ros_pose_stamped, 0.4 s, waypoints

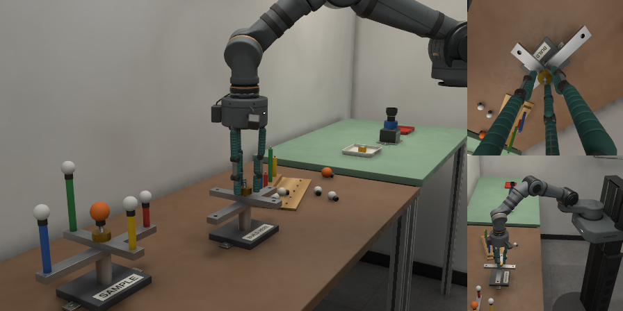R 642 109 920, 0 1 -100, 32 95 0, 38. Base. Camera 327 1143 1253, 30 -92 -24, -95 -31 0
pose: {position: {x: 0.6421, y: 0.1086, z: 0.9199}, orientation: {x: -0.162, y: -0.987, z: -0.003, w: 0.001}}
gripper: {position: 0.0377}
base: {forward: 0.0000, left: 0.0000, turn_left: 0.000}

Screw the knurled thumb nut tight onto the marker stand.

pose: {position: {x: 0.6421, y: 0.1086, z: 0.9199}, orientation: {x: 0.282, y: -0.959, z: -0.002, w: 0.001}}
base: {forward: -0.0003, left: 0.0001, turn_left: 0.000}
